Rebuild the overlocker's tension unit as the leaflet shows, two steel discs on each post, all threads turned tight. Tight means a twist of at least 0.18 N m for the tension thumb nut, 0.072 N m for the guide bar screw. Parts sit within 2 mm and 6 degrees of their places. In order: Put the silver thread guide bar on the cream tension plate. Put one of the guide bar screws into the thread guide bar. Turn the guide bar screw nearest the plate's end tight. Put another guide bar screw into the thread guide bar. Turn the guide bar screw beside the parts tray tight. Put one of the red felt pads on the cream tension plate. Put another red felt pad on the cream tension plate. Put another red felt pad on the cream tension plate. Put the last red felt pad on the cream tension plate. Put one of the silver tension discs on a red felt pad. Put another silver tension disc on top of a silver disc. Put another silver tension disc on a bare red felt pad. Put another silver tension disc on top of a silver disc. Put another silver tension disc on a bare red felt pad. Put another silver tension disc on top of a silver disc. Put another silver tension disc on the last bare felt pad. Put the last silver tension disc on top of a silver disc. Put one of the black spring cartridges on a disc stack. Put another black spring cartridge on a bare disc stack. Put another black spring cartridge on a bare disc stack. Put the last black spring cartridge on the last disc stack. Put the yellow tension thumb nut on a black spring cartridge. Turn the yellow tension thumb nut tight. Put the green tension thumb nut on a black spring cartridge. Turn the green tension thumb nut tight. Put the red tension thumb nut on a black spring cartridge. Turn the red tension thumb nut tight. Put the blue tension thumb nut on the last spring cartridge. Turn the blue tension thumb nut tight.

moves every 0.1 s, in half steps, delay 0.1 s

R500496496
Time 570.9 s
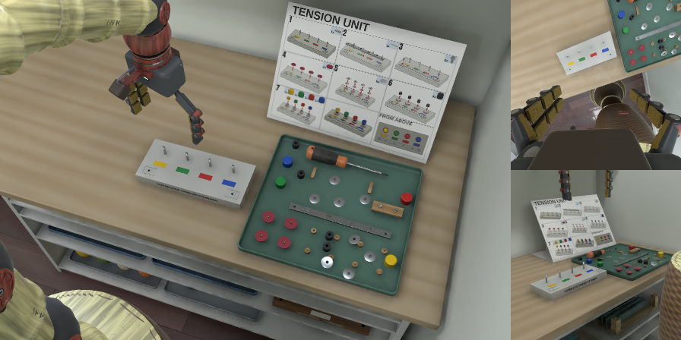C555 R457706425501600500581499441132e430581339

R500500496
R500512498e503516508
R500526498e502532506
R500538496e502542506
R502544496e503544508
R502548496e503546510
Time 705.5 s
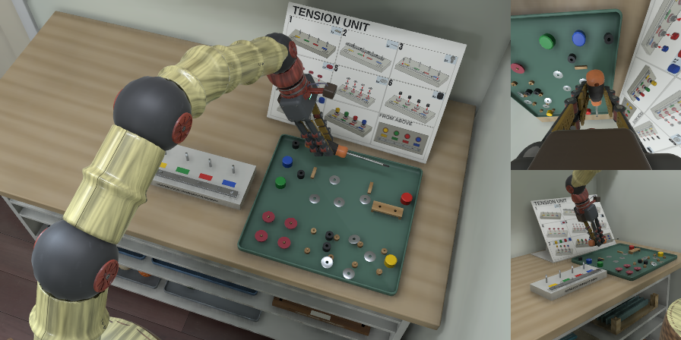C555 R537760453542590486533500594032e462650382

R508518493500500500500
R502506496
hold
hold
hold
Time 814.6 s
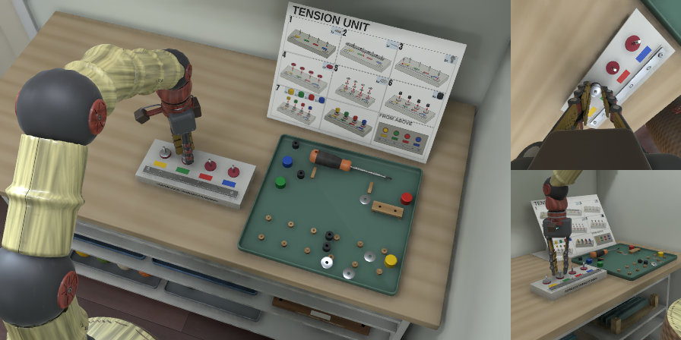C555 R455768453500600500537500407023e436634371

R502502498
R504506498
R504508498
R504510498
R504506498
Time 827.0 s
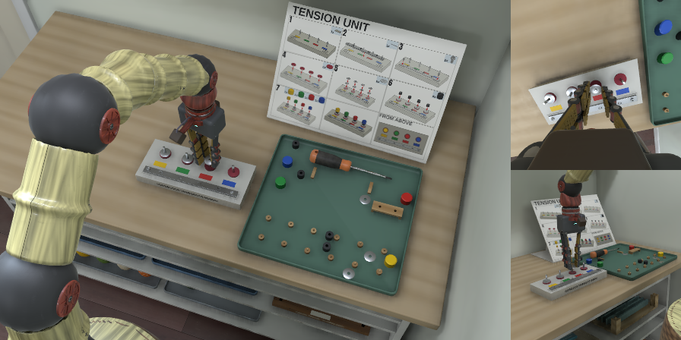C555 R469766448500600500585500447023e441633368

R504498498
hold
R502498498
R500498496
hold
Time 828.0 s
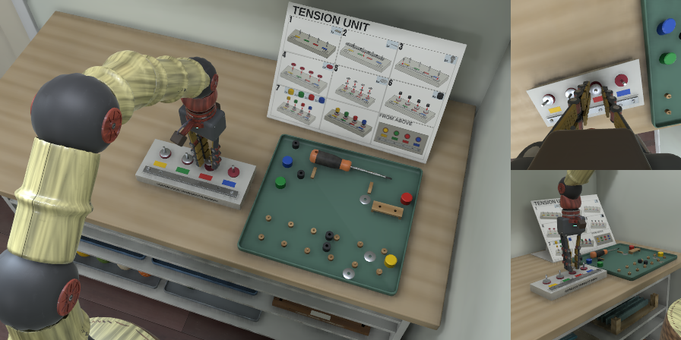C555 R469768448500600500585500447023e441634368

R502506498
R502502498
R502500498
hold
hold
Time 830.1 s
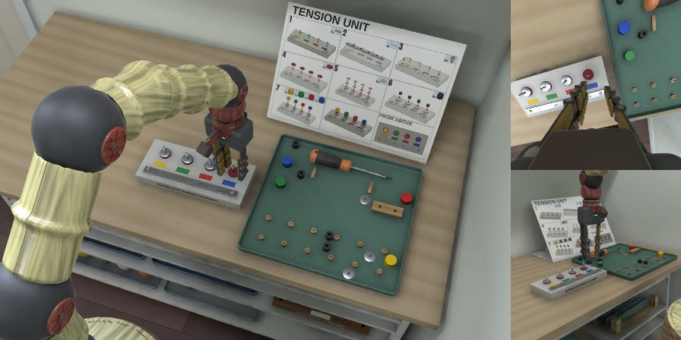C555 R484760435500600501585501447035e445629358

R577496430
R577498430498502498500
R579498432
R579498432
R579496430
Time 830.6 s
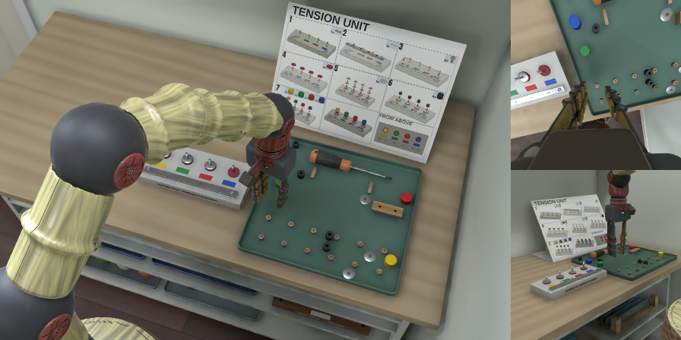C555 R505760417499600501584501446037e453627350

R579496430
R579498432
R577498432
R577498432
R577498434
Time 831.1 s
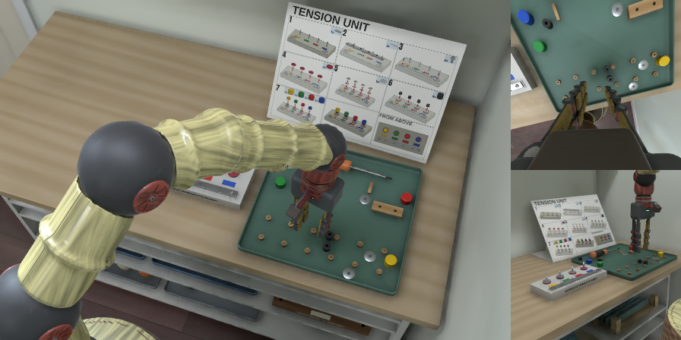C555 R529760396499600501584501446037e461628344

R574502437
R562510445
R551522454
R534530469
R519536483
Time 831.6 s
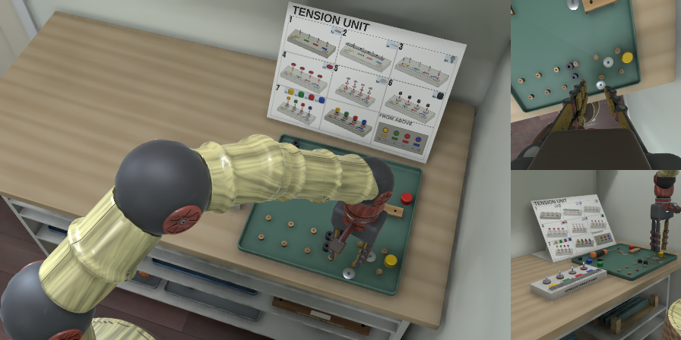C555 R546764381499600501584501446037e472632340

R507530491
R500522496
R498510500
R498502500500502498500
hold
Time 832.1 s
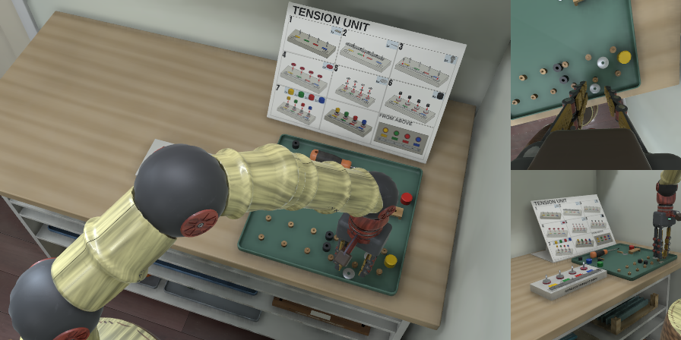C555 R548771380500600500584500446037e476635341

hold
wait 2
R496496500
R494496502
hold
hold
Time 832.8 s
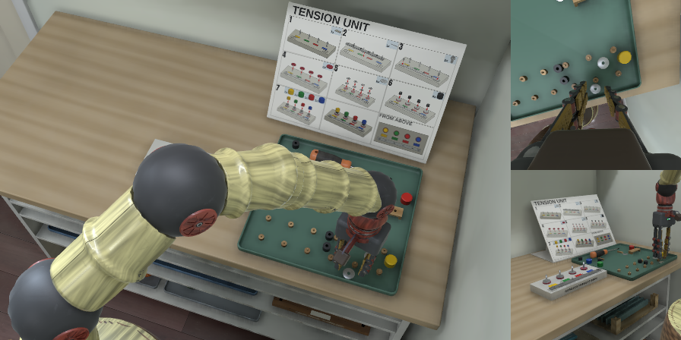C555 R548771380500600500584500446037e476635341

R498496498
hold
R498500498
R496514498500498500500
R496526498
R496524500
R498514500
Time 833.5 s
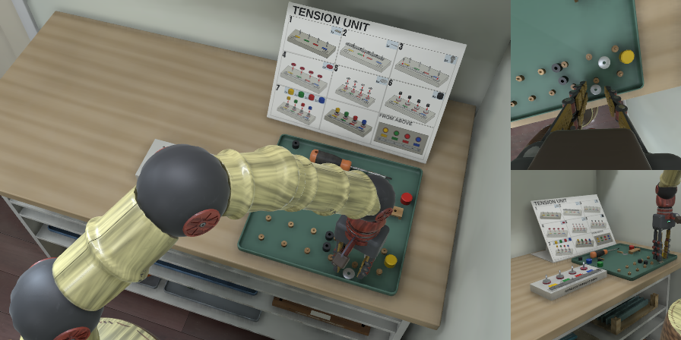C555 R548774380500600500584500446037e477637342

R498506498
hold
hold
hold
R498496500498500496500
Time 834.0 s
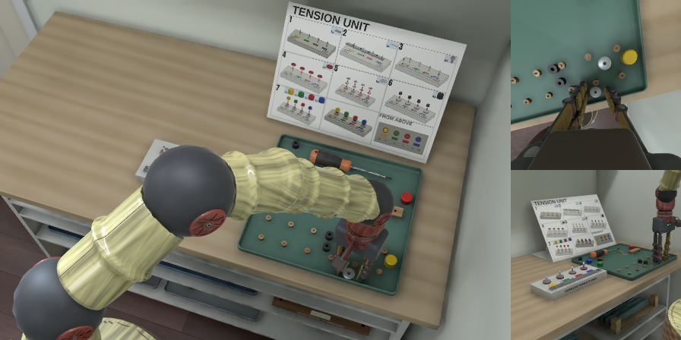C555 R548777380500600500584500446037e478638342

hold
R496496500
R498496500502500502500
R498496500
hold
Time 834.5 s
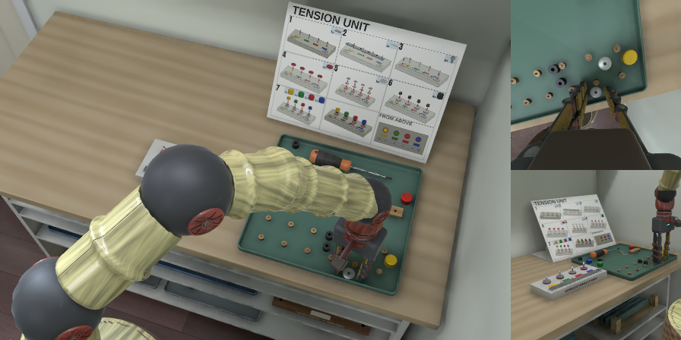C555 R548777380501600500584499446037e478637342

hold
R498496498498500498500
R498496498498500496500
R496498500500500500500
R496498500502500502500
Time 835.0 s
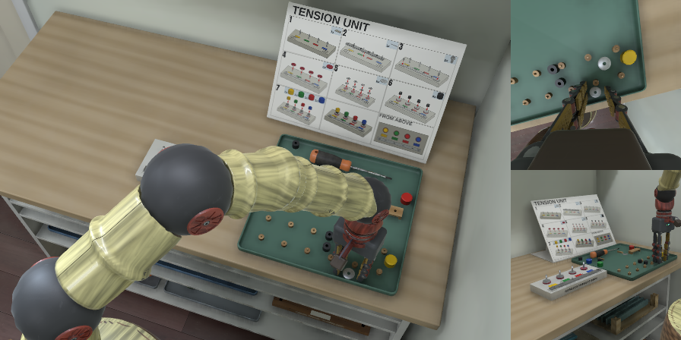C555 R548777380502600499584498446037e477637342

R500496498502500502500
hold
R498496500
hold
hold
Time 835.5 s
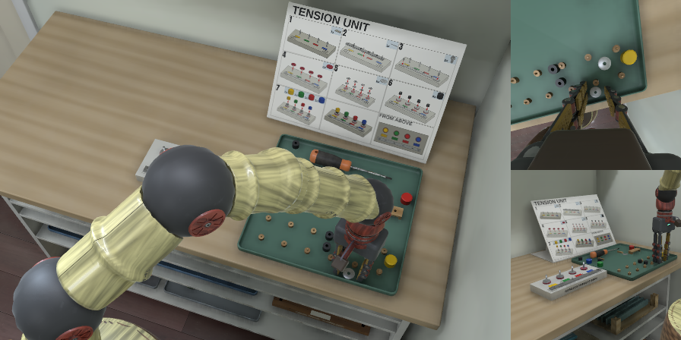C555 R548777380500600500584500446037e478637342

R498496498498500498500
R498496498498500496500
R496496500500500498500
R496496500502500502500
hold
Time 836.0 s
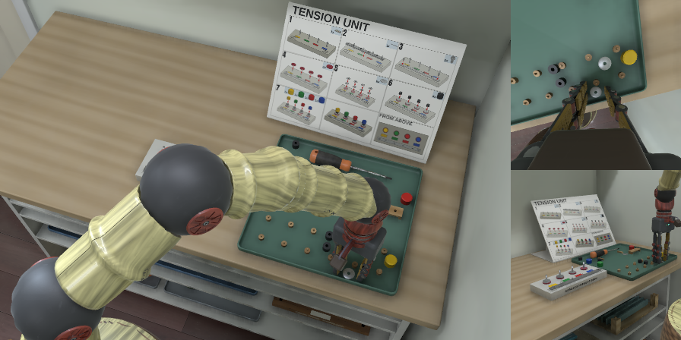C555 R548777380501600499584499446037e477637342

hold
hold
R498498498498500498500
hold
hold
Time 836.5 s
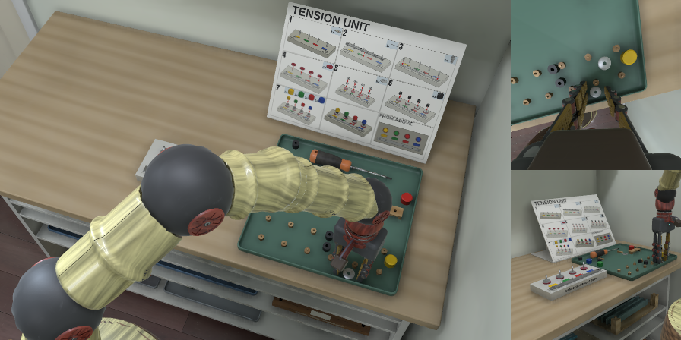C555 R548777380501600499584499446037e478637342

R498496500502500502500
hold
hold
hold
hold
R498500498
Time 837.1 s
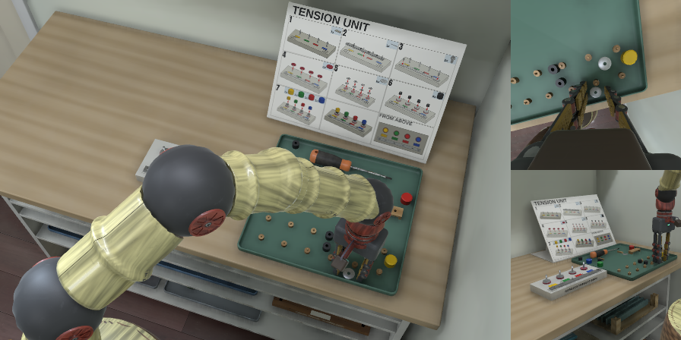C555 R548777380500600500584500446037e478638342

R498502498
R498502500
R498496500500500500497
hold
hold
R498496498500500500509
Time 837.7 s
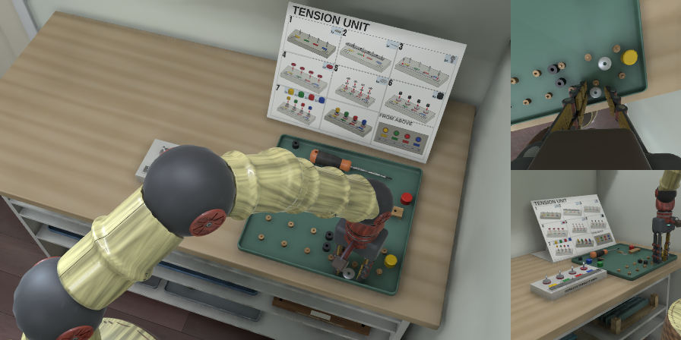C555 R548777380500600500584500446037e478638342

hold
hold
R496498500
R496500500500500500488
hold
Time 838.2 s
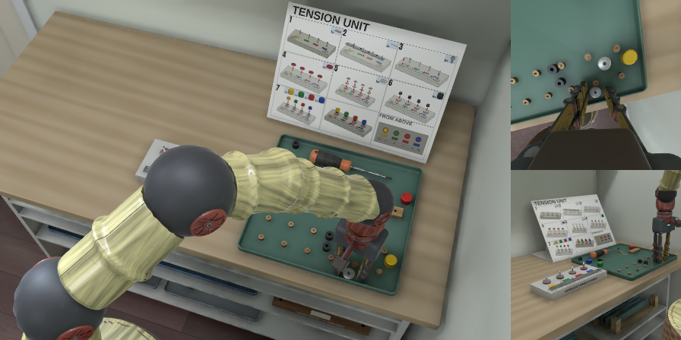C555 R548777380500600500584500446036e478638342

hold
hold
hold
hold
R496500500
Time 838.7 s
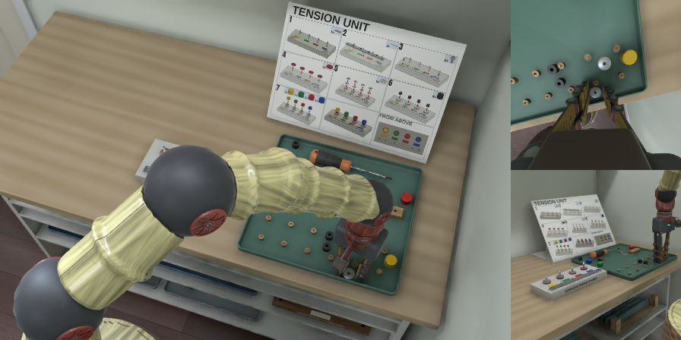C555 R548777380500600500584500446025e478638343

hold
hold
hold
hold
R496506498
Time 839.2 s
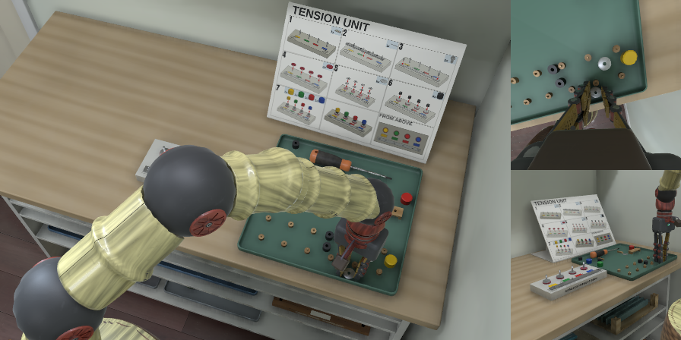C555 R548777380500600500584500446023e478638343

R496510498
hold
hold
R496504498
R496500498500500498509
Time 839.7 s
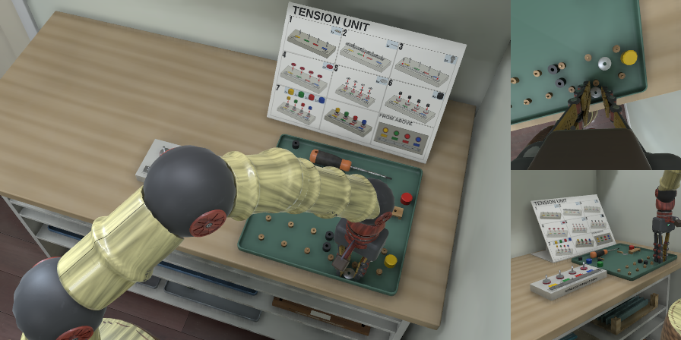C555 R548777380500600500584500446023e479638343

hold
R496500498
R496500498500500500500
hold
hold
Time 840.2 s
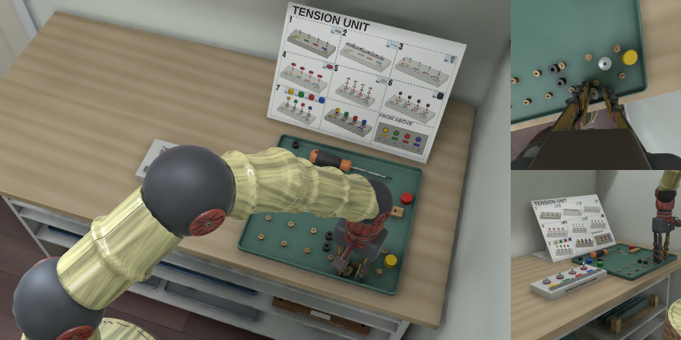C555 R548777380500600500584500446032e478638342

R498496500
R498490500
R498484498
R498480498
R498482498
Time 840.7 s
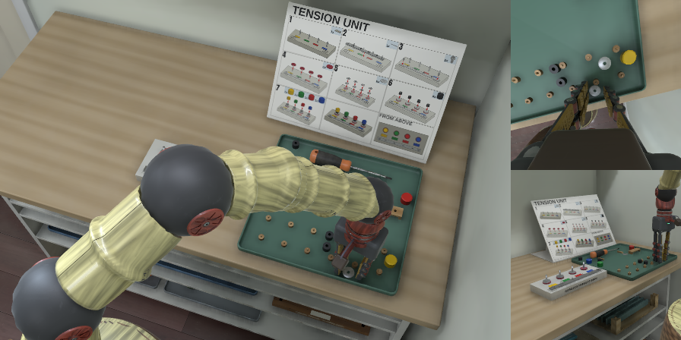C555 R548775380500600500584500446032e477637342

R498488500
hold
R498496500
hold
R498496500500500500504
hold
R498498498
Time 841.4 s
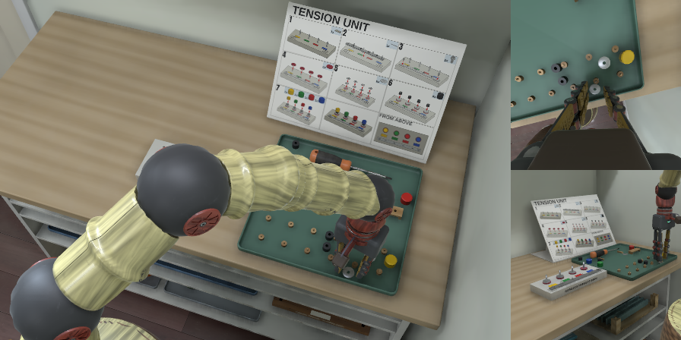C555 R548774380500600500584500446032e477636342

R494504498
R492512499
R494512498
R496508498
R496502500
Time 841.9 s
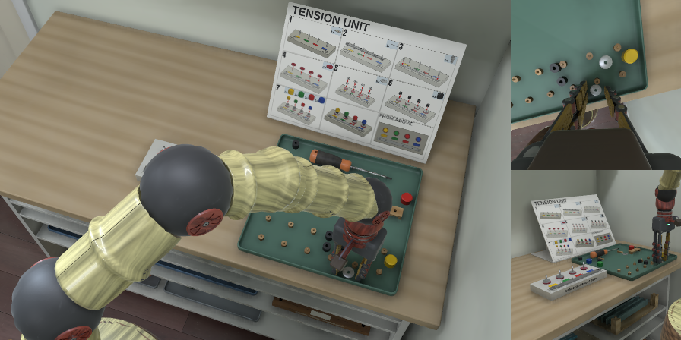C555 R547776380500600500584500446036e477637342

hold
hold
hold
R498498498
R500502498
R498502500
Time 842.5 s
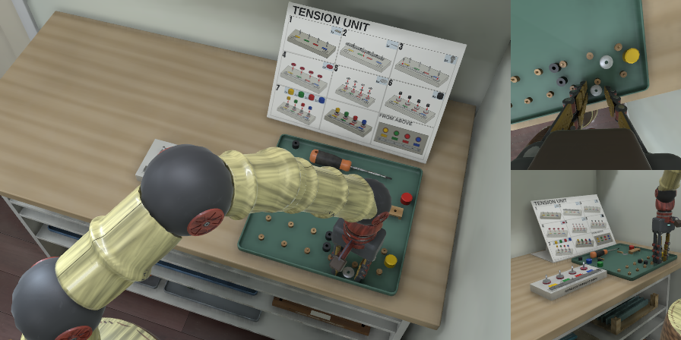C555 R547777380500600500584500446036e478637342

R498496500
hold
hold
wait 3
R498498500
R498500500500500498486
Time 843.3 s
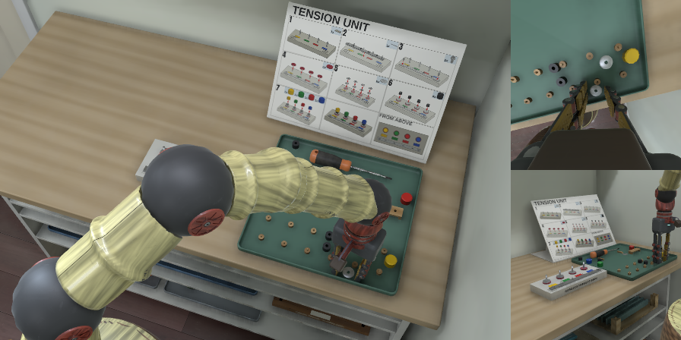C555 R547777380500600500584500446036e478637342

hold
hold
hold
hold
hold
